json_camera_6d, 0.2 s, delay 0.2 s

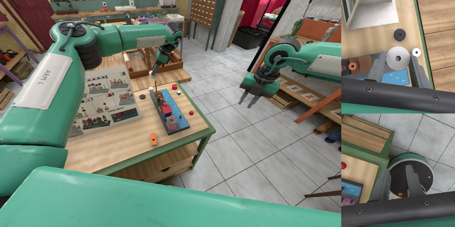R 329 -45 500, -1 65 76, 80 46 -38, 27. L -98 -243 650, -52 56 64, -5 -77 63, 39. Base. Camera 554, 0 -65 -76
{"right": {"position": [0.329, -0.045, 0.500], "rotation": [0.598, -0.606, 0.525, 0.802, 0.464, -0.377], "gripper": 0.027}, "left": {"position": [-0.098, -0.243, 0.650], "rotation": [-0.853, -0.294, -0.430, -0.052, -0.773, 0.632], "gripper": 0.039}, "base": [0.000, 0.000, 0.000]}

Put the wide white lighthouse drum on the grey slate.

{"right": {"position": [0.329, -0.046, 0.500], "rotation": [0.598, -0.606, 0.525, 0.802, 0.464, -0.377], "gripper": 0.027}, "left": {"position": [-0.087, -0.232, 0.659], "rotation": [-0.844, -0.249, -0.475, -0.127, -0.768, 0.628], "gripper": 0.029}, "base": [0.000, 0.000, 0.000]}
